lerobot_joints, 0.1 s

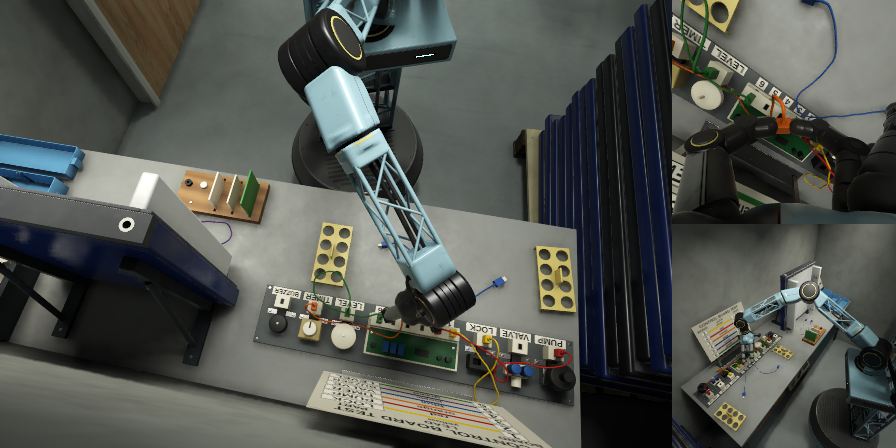R joints 26 61 46 73 -43 71 -79, 843 -30 152, -13 -4 -99, -22 98 -1, 13, tips 0 -20 157, 30 126 155, 0 16 160, -30 126 155. Torso joints 466. Base. Camera 993 -209 1140, -36 3 -93, 15 99 -3
{"j1.pos": 25.7, "j2.pos": 60.7, "j3.pos": 45.7, "j4.pos": 73.4, "j5.pos": -42.8, "j6.pos": 71.5, "j7.pos": -79.1, "grip.pos": 9, "thumb_x.pos": 0.0, "thumb_y.pos": -20.1, "thumb_z.pos": 156.7, "index_x.pos": 30.3, "index_y.pos": 126.0, "index_z.pos": 155.0, "middle_x.pos": 0.0, "middle_y.pos": 16.5, "middle_z.pos": 159.8, "ring_x.pos": -30.3, "ring_y.pos": 126.1, "ring_z.pos": 155.3, "t1.pos": 465.5, "forward.pos": 0.0, "left.pos": 0.0, "turn_left.pos": 0.0}

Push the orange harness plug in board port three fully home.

{"j1.pos": 22.4, "j2.pos": 64.0, "j3.pos": 46.6, "j4.pos": 67.1, "j5.pos": -46.8, "j6.pos": 79.9, "j7.pos": -93.0, "grip.pos": 0, "thumb_x.pos": 0.0, "thumb_y.pos": -4.3, "thumb_z.pos": 146.9, "index_x.pos": 30.3, "index_y.pos": 125.5, "index_z.pos": 155.8, "middle_x.pos": 0.0, "middle_y.pos": -12.6, "middle_z.pos": 140.6, "ring_x.pos": -30.3, "ring_y.pos": 125.6, "ring_z.pos": 155.9, "t1.pos": 464.2, "forward.pos": 0.0, "left.pos": 0.0, "turn_left.pos": 0.0}
